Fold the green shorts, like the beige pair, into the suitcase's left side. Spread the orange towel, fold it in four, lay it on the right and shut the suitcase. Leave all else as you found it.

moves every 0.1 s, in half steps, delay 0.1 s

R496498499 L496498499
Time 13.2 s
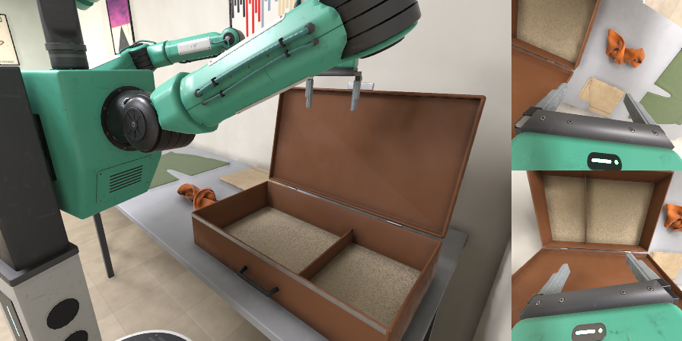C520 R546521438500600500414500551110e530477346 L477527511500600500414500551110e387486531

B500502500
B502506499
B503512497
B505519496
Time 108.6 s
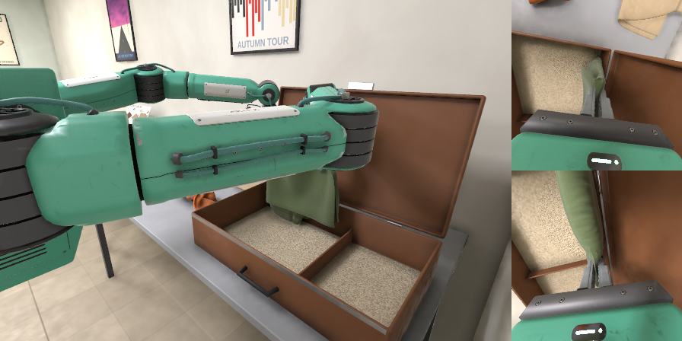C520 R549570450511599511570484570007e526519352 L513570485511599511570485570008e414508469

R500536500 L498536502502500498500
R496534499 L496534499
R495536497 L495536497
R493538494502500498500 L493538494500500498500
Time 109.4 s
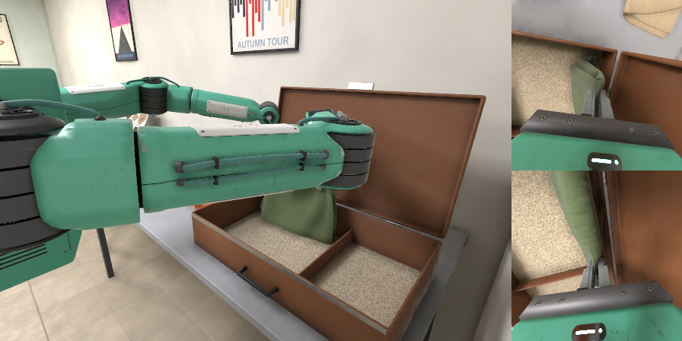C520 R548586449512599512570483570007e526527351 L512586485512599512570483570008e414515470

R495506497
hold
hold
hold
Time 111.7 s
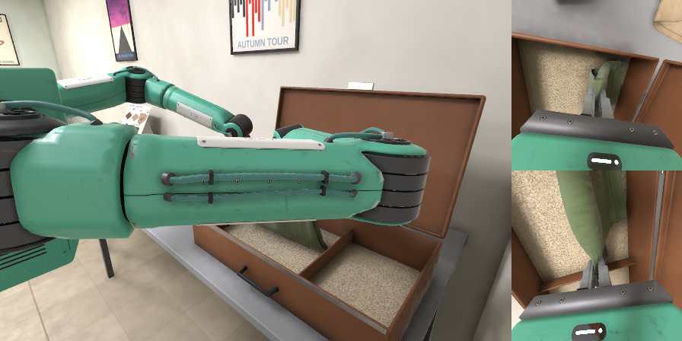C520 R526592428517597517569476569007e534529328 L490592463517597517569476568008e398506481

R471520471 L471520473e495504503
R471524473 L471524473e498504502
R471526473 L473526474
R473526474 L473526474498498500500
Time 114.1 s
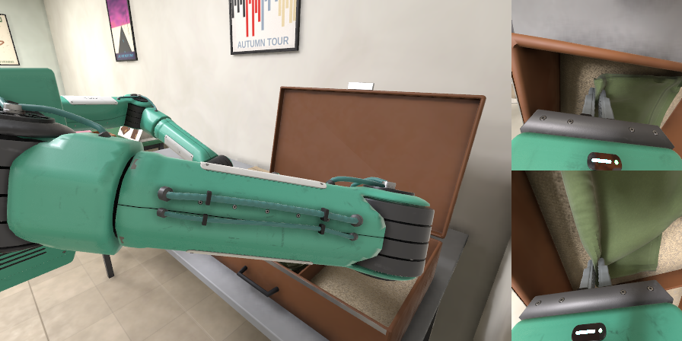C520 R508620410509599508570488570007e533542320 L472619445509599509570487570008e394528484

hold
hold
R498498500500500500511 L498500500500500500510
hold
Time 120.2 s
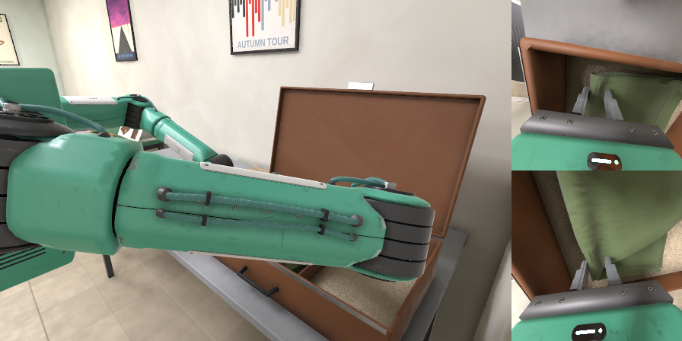C520 R506619408505600505570493571030e533542320 L470618443503600503571495570033e394528484

R490482492492500507500 L491434494492510507500
R493470494495500505503 L496420499497516503500
R495458495e503478503 L498426502500522502500e495456505
R497448497498500502504e505472503 L500436508500526500504
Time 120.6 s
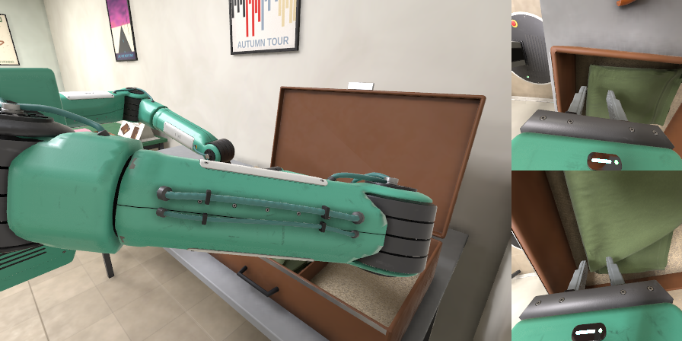C520 R505615407501600501571499571037e533540320 L469605442500600500577500563040e392523485

R498448500e506472501 L503442517500528500500
R500448502e503478503 L505446526500530500500
R501452504 L507450532500530500500
R505456507498500500503 L507454534500530500504
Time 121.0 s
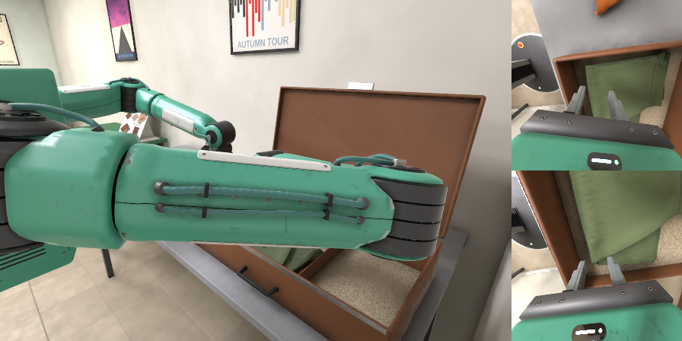C520 R505603407500600500571499571041e534533320 L470592448500600500590500543044e389514486

R508456512 L505456534500530500500
R509456514500500500500 L503458533500528500500
R511456517 L503458535500528500500
R515456517500500500504 L502462531500530500503
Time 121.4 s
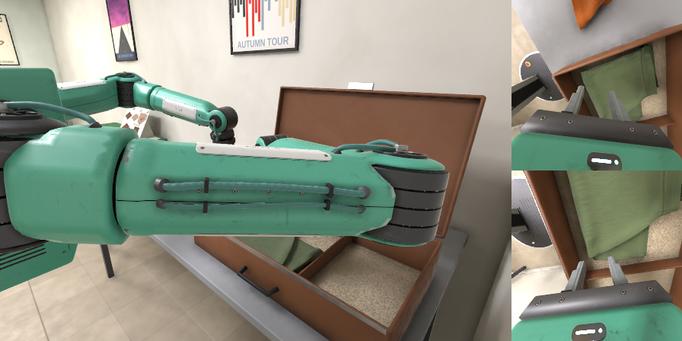C520 R508594410500600500571500571044e535529322 L472583455500600500597500522048e386510487

R514456519 L500464527502530500500
R514458519 L499466526502530500500
R514458519 L497466526500528500500
R512458519500500500503 L496466528500528500500
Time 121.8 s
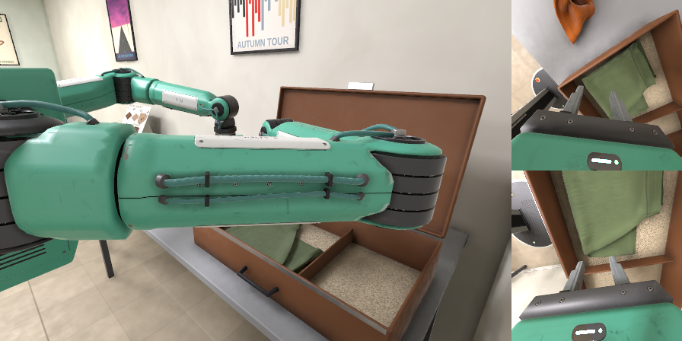C520 R511585414500600500571500571048e534526324 L472576461500600500600500500051e384507488

R513458517 L496468528500530500500
R513458517 L495470525500530500503
R512458519 L495470525500530500500
R510458519500500498503 L494470527500528500500
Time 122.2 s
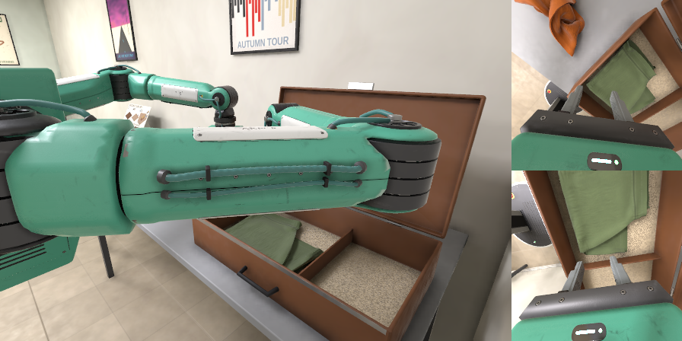C520 R514577418500600500571500571051e534523327 L471570466500600500598500480054e382506489

R510460519 L492472527500528500500
R512460519500500500500 L490476527500530498500
R514458521 L490478527500530498500
R510462521 L491480525500526500503
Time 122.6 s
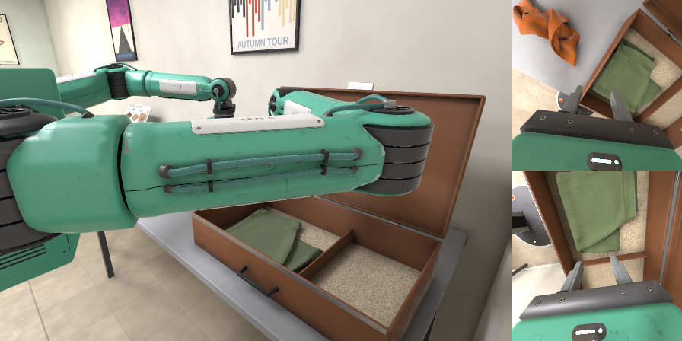C520 R517568423500600500571500571054e533518331 L470564473501600500590499457054e378504490

R509468516 L491482523500524500500
R508474512500500500503 L492486517500520500500
R504480509 L494490511502514500500
R501488504 L495494505502508500500
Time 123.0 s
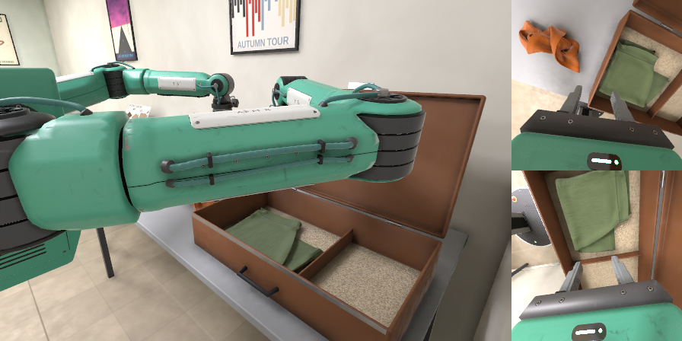C520 R519562426500600500571500571057e532515334 L469562477500600500583500444057e376504490

R500494500
L498498500
hold
R498498500
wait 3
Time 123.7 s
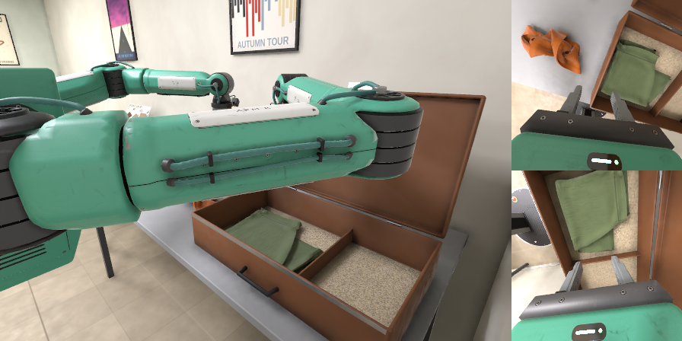C520 R520562426500600500571500571057e532515335 L468562478500600500582500443057e376504490

B500502500
B501509500
B503519499
B504530499
B505539499
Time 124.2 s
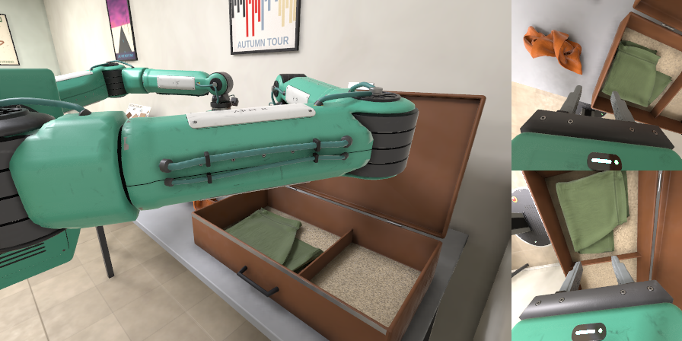C520 R517562429500600500571500571057e528515341 L466561481500600501582501443057e372504496

B506547499
R496496501500500498500 B507554498
B507560498
B508564498
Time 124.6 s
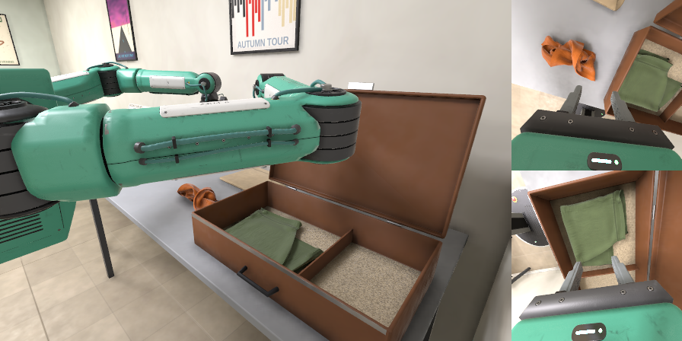C520 R504561446500600500571500571057e514515357 L453562498500600500582500442057e358504514

B509566499
B509568499
B509568498
B508565498
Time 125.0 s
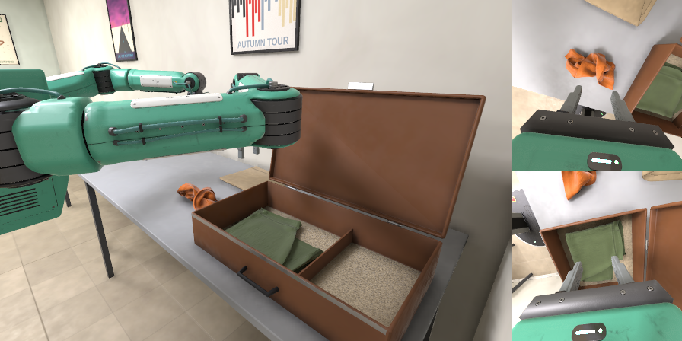C520 R486561469500600500571500570057e496515380 L435562521500600500581500442057e341504537

B508562499
R499498496 B507556499
B507551499
B505543499
